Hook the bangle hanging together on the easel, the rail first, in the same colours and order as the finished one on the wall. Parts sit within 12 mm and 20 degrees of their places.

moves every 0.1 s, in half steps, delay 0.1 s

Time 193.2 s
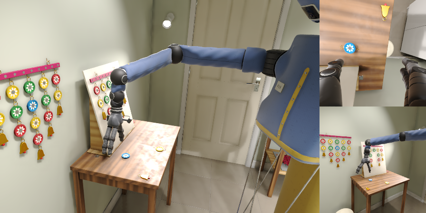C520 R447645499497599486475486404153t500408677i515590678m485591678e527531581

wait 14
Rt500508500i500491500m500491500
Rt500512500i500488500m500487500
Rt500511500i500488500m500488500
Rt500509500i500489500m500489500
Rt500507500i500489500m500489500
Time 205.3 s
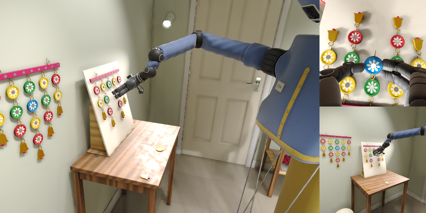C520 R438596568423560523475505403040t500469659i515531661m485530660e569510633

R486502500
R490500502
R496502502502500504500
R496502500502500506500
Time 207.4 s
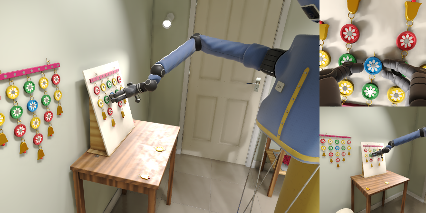C520 R433601569412538528473507404045t500467659i515534661m485533661e568515633

R558494483498502492500e514506510
R572506475494500482500e508500506
R583518468491500472500e498496498
R597534466489500460500e490492492
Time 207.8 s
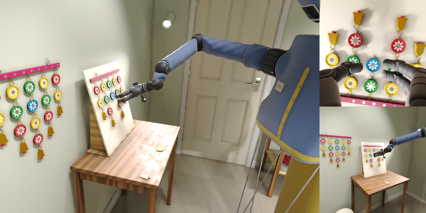C520 R445601566414544527474507404047t500465659i515534660m485534660e571515635

R605552462485502452500e488488488
R609564460485502450500e484494486
R607572460485502448500e482494484
R601578460485502446500
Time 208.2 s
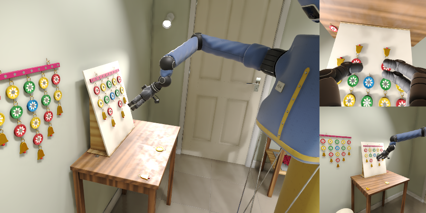C520 R467612558431570520476505403047t500465659i515534660m485534660e569513633

R597582462485504446500
R593588462485502448500
R589592462485502450500e478530484
R585596464485502452500e476534482
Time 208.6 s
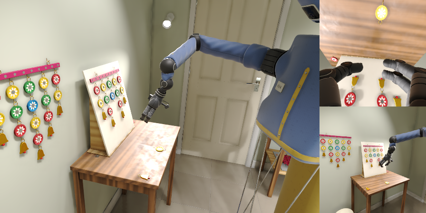C520 R490634549465593511476502403047t500465659i515534660m485534660e564517629

R577598465485502454500e474542480
R565594471487500460500e478546484
R550584477489500468500e480544484
R534568483494500480500
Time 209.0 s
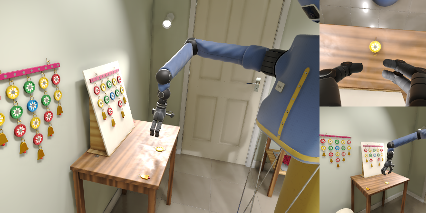C520 R504652543491600503475501403047t500465659i515534660m485534660e559523626

R520552490
R512534494
R508520498
R504508498
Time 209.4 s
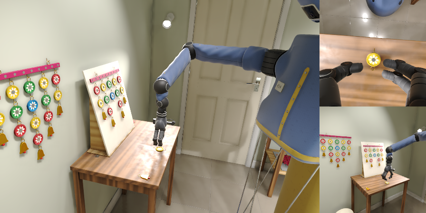C520 R509665541500600500475500403047t500465659i515534660m485534660e556530623

R502504498
hold
hold
hold
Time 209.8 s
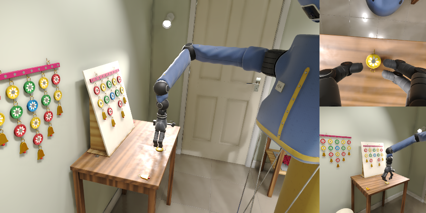C520 R509667541500600500475500403047t500465659i515534660m485534660e556531623

R502506498t500497503i500502503m500502503
R500518498500502500500
R500530498t500498502i500502502
R500534498e496518496
R502530498e496514496
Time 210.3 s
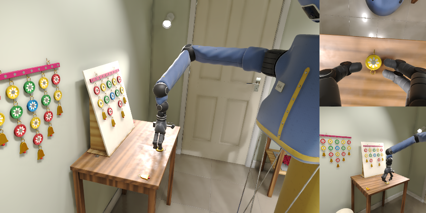C520 R509671541500600500474500403052t500462661i515536663m485536663e556533623

R502522498t500502497i500498497m500498497e498514498
R502514496t500503498i500498500m500499500e498510498
R502506498t500502498i500498498m500498498
Rt500502499i500499500m500499500
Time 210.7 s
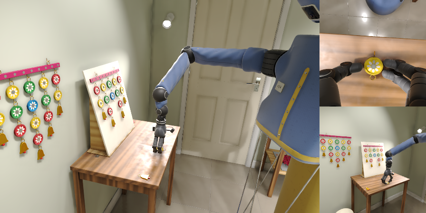C520 R509676540500600500475500403048t500465659i515535662m485534661e554535621

R502502500500502500500t500504499i500497500m500497500
R502500500t500507498i500495499m500495499
Rt500512496i500489496m500489496
Rt500512495i500488495m500489495
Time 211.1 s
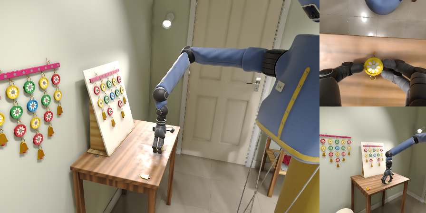C520 R509677540500600499474499403042t500468658i515533661m485532661e555536621

Rt500509497i500491497m500492497
Rt500510497i500490497m500490497
Ri500490496
Rt500511496i500489496m500490496
R502496500
R502486500
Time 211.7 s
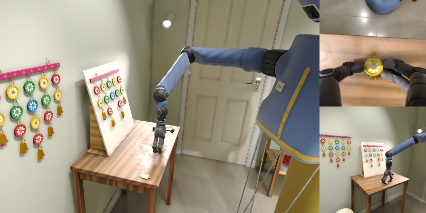C520 R509677541500600500474500404040t500469658i515532660m485531660e554536621

R500470500t500513496i500488496m500489496
R494444502502500504500
R486420506502500510500t500513495m500489496
R472400513504500520500t500513494e526452526
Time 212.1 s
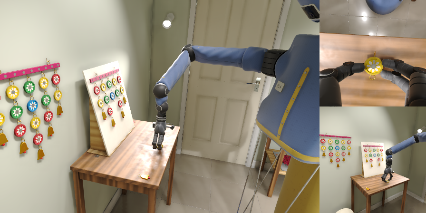C520 R508669541498600500474500403040t500469659i515531660m485531660e556533623

R458390521507500528500t500512494i500489496m500490496e531448527
R446386525511498534500e535452529
R435390529511500538500m500490497e535460527
R425398531511500540500i500490496e530470523
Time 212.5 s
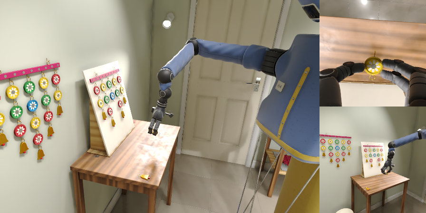C520 R497646546477597505475499403040t500469659i515531660m485531660e563522629

R417400536513500542500t500511495e530478523
R413410536513500544500e528488521
R407420538513500546500e532496523
R399428540511500546500e528502521
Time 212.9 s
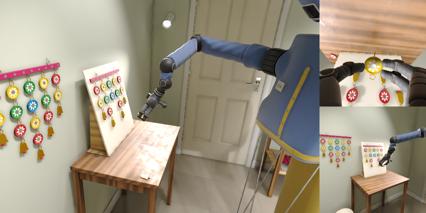C520 R478625555449585513475499403040t500469659i515531660m485531660e569516633

R395438538511500544500m500491497e522510518
R399456536511500538500m500492497e516520514
R409476530509500530500e510526510
R428488521504498522500i500491497e504520508
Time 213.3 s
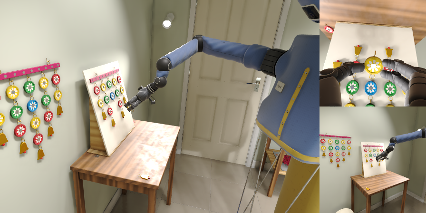C520 R456614564428567519475500403040t500469659i515531660m485531660e572517636

R450498513502498514500
R470502507
R482498502
R494500498
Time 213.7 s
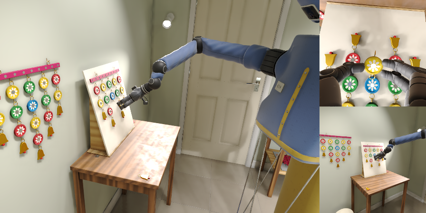C520 R445613567423561520475500403040t500469659i515531661m485531660e572519636

R498500498
hold
hold
hold
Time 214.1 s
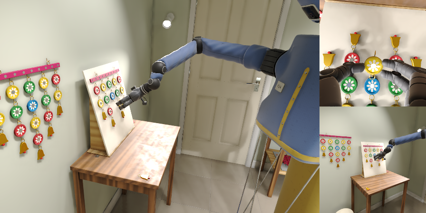C520 R444614567423560519475500403040t500469659i515531661m485531660e571520636

R496500500504498500500
R490502504508496500500
R486502504508496502500
R486502502506498502500
R488500502
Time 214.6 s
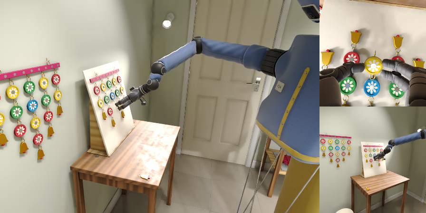C520 R442615568422560520478504403040t500469659i515531661m485531660e571520635

R490500500
R494500500500500502500
R496502498502500506500
R496504498502500514500
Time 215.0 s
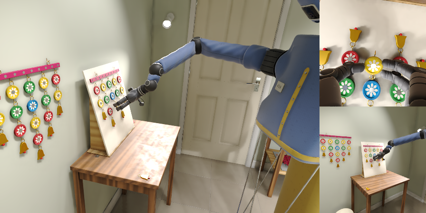C520 R439616569422559521478505403040t500469659i515531661m485531660e569521634

R496506498504500520500e508516506
R498508500506500522500
R498508498506498524500
R500508498504498522500
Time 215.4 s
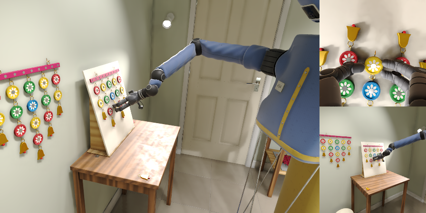C520 R438617569416549523477505403040t500469659i515531661m485531660e570523635

R502504500502500516500e504520504
hold
R504500498500500504500
hold
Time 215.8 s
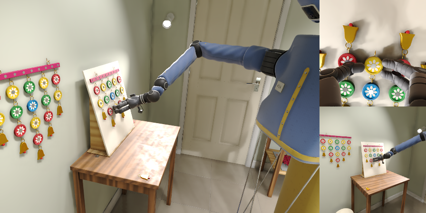C520 R437619569411539524476505403040t500469659i515531661m485531660e571526636

R502496498
Rt500508496i500493498m500494498
R502498498t500503499i500498500m500498500e500510502
Rt500499500i500501500m500501500e504516504
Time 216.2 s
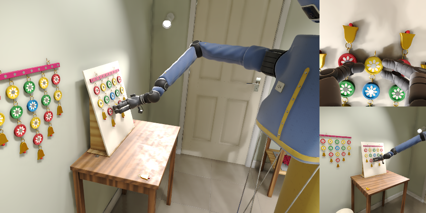C520 R437619569411538524476505403040t500469659i515531661m485531661e571526636

R504498498t500497500i500502500m500502500e508520506
R506496498t500496500i500504500m500504500e508520510
R516492494t500496500i500503500m500503500
R528488491i500501499
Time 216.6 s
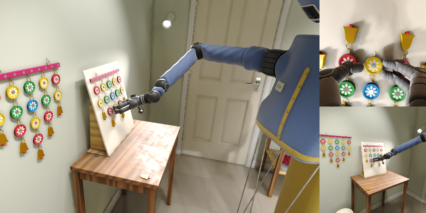C520 R438619569411538524476505403045t500466659i515534661m485533661e572530637

R548486493m500500499
R566486503
R585488530498500496500e571496547
R593492558496500492500e599496560
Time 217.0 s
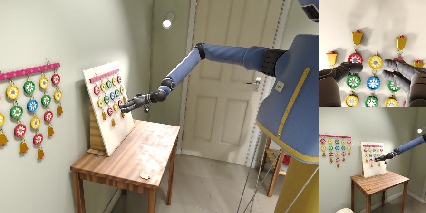C520 R449617569411539524476505403047t500465659i515534660m485534660e578530641

R592500584492500488500e623498564
R582510602490502484500
R566514617490502482500
R556518623490502480500
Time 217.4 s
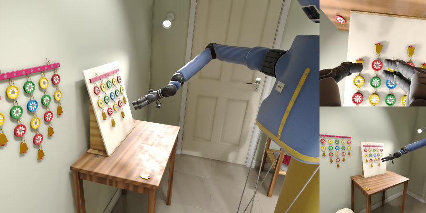C520 R468618588415548522476501403047t500465659i515534660m485534660e603530654

R544524625490502478500
R532526625488502476500
R520528630488504474500
R510532632485506472500
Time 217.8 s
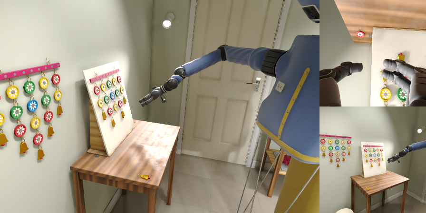C520 R477625616424563518474497403047t500465659i515534660m485534660e626532661

R494536628483506468500
R482540624483506464500e452484491
R466542607483508460500e408474478
R454542591481510456500e369468464
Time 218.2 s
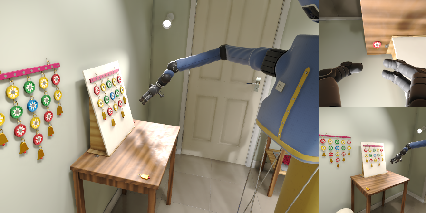C520 R476635643442580511469491405047t500465659i515534660m485534660e628531661

R451540561483510456500e351480453
R451536531487510460500e347496443
R452536509489510462500
R456536489489508466500e349530425
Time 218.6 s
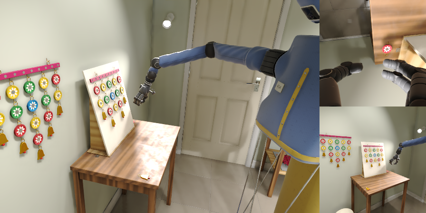C520 R466645655468595502460488409047t500465659i515534660m485534660e601527653

R459536469491506470500e362542419
R467544457491506470500
R467542449494506474500
R473542442498506482500
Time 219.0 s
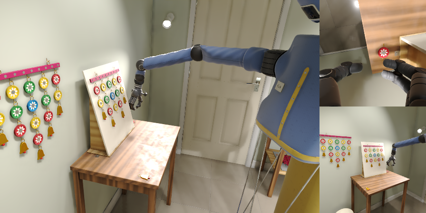C520 R458653649490599495453490412047t500465659i515534660m485534660e573533637

R481544442500502490500
R489540452500500496500
R495532468
R500522484
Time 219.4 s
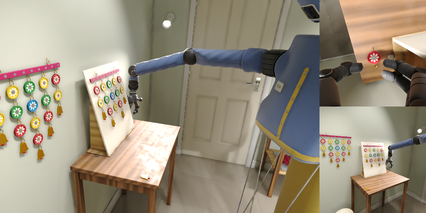C520 R454663639497600494451493413047t500465659i515534660m485534660e559538626

R502512492
R500504496
R500500496
hold
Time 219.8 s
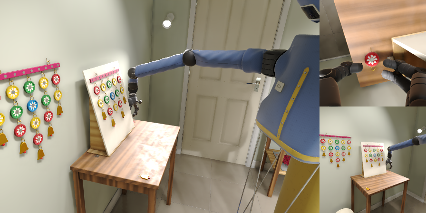C520 R453666637496600494451493413047t500465659i515534660m485534660e558540624

R504496498
hold
hold
hold
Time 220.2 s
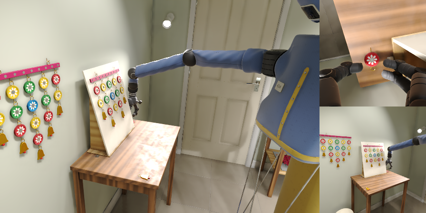C520 R453666637496600494451493413047t500465659i515534660m485534660e558541625

R506504498t500498502i500502503m500503503
R508516498
R510528500500502500500m500502502
R508534498
R504530498
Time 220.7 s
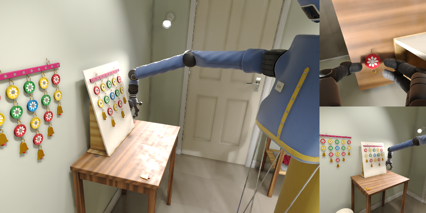C520 R454670637496600494450493413051t500463660i515536663m485537663e558543624

R502522498t500502498i500498497m500498497
R504514498i500499500m500498500
R504506498i500498498m500498498
Rt500502500i500499500m500499500
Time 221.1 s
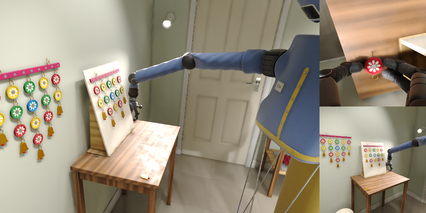C520 R455676638497600494450493414048t500464659i515535661m485535661e557546623

Rt500504500i500497499m500497499
Rt500506499i500495499m500495499
Rt500512496i500490496m500490496
Rt500514495i500487495m500487495
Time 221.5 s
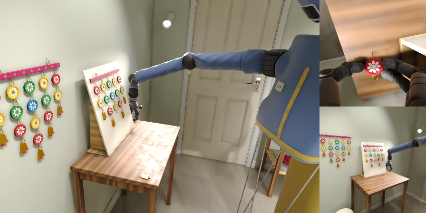C520 R455677638496600494450493414042t500468658i515532661m485532660e557546623

Rt500511496i500491496m500490496
Rt500512496i500490496
Rm500489496
Ri500489496
Rt500513495
hold
R504496498
R510486496t500512495i500490496
